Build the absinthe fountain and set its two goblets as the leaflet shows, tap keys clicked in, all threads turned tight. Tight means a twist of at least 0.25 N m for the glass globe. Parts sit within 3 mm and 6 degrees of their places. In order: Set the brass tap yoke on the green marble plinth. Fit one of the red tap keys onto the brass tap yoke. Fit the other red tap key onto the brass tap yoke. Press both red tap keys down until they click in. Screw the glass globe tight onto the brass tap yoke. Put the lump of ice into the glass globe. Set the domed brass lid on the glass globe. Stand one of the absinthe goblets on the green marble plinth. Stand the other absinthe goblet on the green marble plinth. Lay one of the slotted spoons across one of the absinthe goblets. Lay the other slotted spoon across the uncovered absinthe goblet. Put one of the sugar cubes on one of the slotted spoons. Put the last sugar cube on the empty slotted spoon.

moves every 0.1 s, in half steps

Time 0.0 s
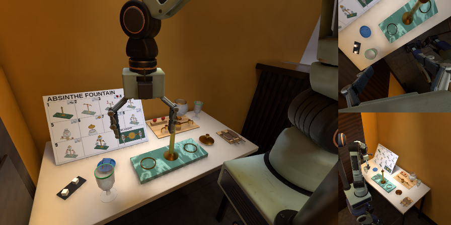C527 R484565342502600500597498522138e552444321

hold
B501497500
B505491500
B510482500
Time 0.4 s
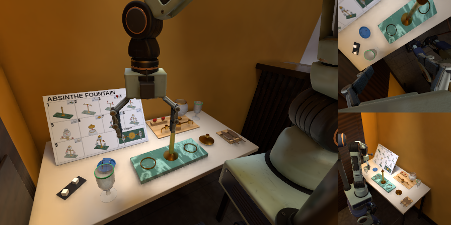C527 R486565343502600500597498522138e553444322

B513475500
B515472500
B514473500
B512477500
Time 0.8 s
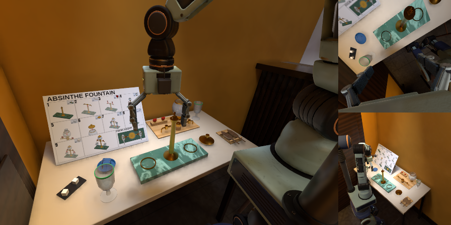C527 R496565353502600500597498522138e563444331

B509484500
B504493500
hold
hold
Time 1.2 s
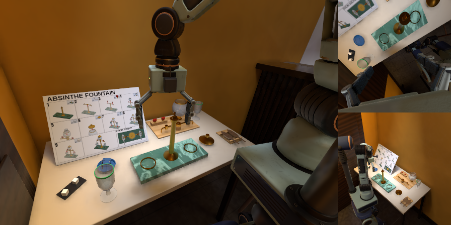C527 R498565355502600500597498522138e566444334

hold
hold
hold
R503504510500504500497
R507510523500508500488
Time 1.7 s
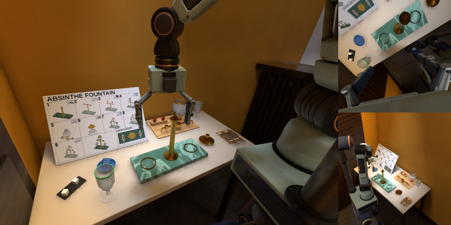C527 R498565356502600500598498521138e566444334

R514520542500516500500
R521528562500524500482
R527536579500530500500
R527542589500534502481
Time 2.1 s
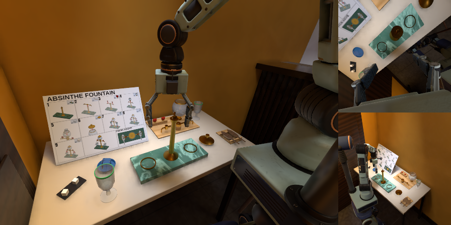C527 R502571368502600500600498505113e563446338

R529542593500534502500
R529542593502536500481
R527542593502536500500
R525544595502536500481
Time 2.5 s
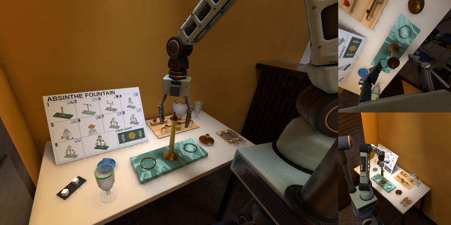C527 R508580388502600499598498479089e556450346

R522544596502536500500
R520544596502536502487
R521542594502536502500
R521544594502536500496
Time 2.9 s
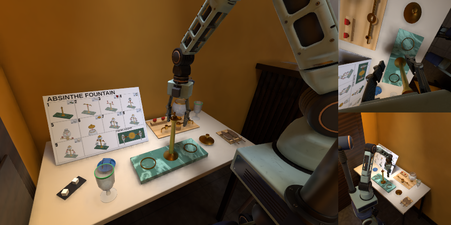C527 R513590409501600499588499453070e548457358

R517544593502536500500
R516544595502538500500
R518544598502538502500
R517544593502536502500
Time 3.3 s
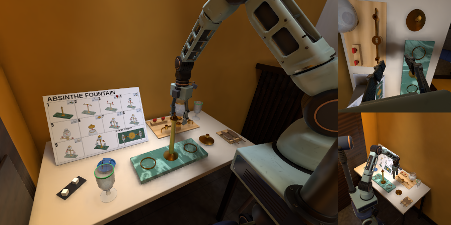C527 R517599429501600499572499430068e543468372

R515544591502536500500
R514542583502532500500
R512540568504526501500
R509534550504520501500
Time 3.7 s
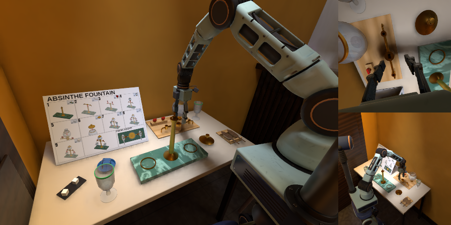C527 R520609447501600499553499415068e540481384

R504524527502512502500
R501514510
R499506504502500500500
hold
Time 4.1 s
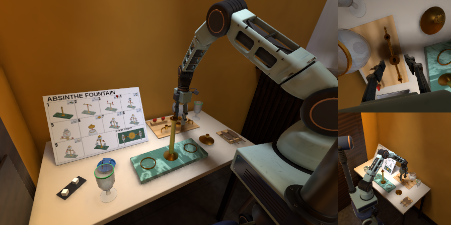C527 R521613451500600500548500413068e540485387

hold
hold
hold
R498504498500500500497
R496510499500500500489
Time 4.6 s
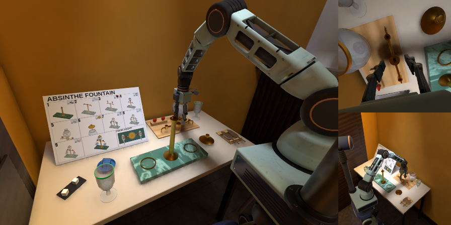C527 R521613451500600500549500413067e540485386

R494516499
R494520499500498500496
R496518499
R500514500
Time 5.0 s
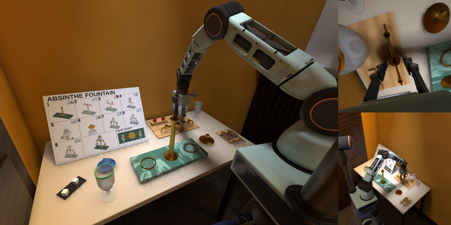C527 R520617451500600500549500413054e539488387

hold
hold
hold
R500500500500500500460
R500500500500500500460
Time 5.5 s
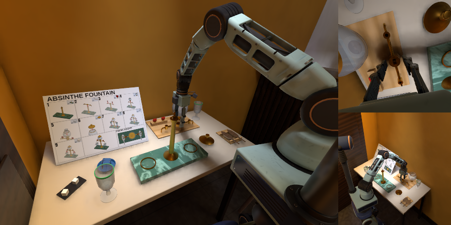C527 R520618451500600500549500413054e539488388

R500500500500500500460
R500500500500500500460
R500500500500500500462
hold
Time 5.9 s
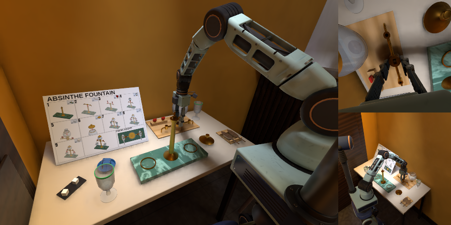C527 R520618451500600500549500413037e539488388

hold
hold
R500492500
R500484500
R499468496
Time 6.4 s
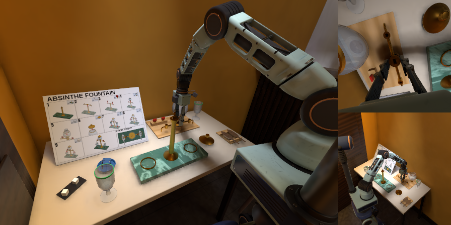C527 R520615451500600500549500413037e539487387

R498456488
R492440475
R488430458
R484426445
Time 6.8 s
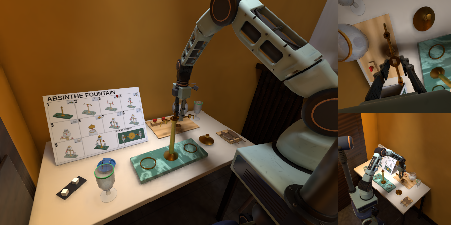C527 R518604445500600501549501413037e540478380

R483426437e503444436
R482426431498500500500
R482426429
R482426433
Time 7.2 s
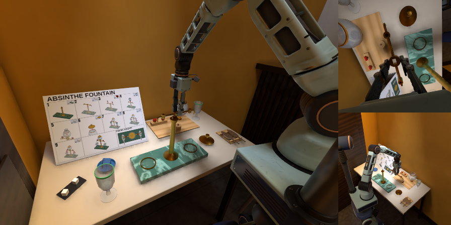C527 R514588431500600501549501413037e542465366

R482424433
R482426431
R482428429
R480428428
